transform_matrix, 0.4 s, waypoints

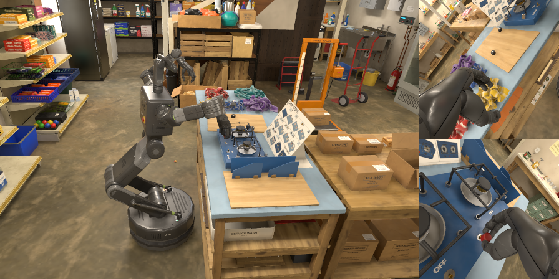R 380 -298 98, 0 1 -100, 5 -100 -1, 12, tips 15 33 123, 24 61 125, 5 60 124, -10 43 56, -22 41 51. L 333 401 243, 0 0 -100, -77 64 0, 53, tips 15 -13 124, 24 -81 125, 6 -81 125, -10 -40 66, -22 -39 59. Base. Camera -267 -1750 962, 30 82 -49, 94 -33 3
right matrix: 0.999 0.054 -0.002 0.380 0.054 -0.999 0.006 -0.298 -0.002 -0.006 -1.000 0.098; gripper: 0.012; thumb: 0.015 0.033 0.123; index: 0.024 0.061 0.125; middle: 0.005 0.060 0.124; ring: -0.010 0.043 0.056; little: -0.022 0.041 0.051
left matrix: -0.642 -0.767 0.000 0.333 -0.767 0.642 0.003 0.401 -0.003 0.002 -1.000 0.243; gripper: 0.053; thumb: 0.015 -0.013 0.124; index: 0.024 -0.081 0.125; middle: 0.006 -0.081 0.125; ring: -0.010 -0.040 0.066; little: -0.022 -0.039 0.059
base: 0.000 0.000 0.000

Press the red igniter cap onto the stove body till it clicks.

right matrix: 1.000 0.031 -0.005 0.379 0.031 -1.000 0.002 -0.307 -0.005 -0.002 -1.000 0.083; gripper: 0.000; thumb: 0.018 0.057 0.113; index: 0.021 0.047 0.120; middle: 0.005 0.049 0.119; little: -0.022 0.042 0.051
left matrix: -0.642 -0.767 0.000 0.334 -0.767 0.642 0.004 0.402 -0.003 0.003 -1.000 0.243; thumb: 0.015 -0.012 0.124; index: 0.024 -0.080 0.125; middle: 0.006 -0.080 0.125; ring: -0.010 -0.040 0.065; little: -0.021 -0.039 0.059
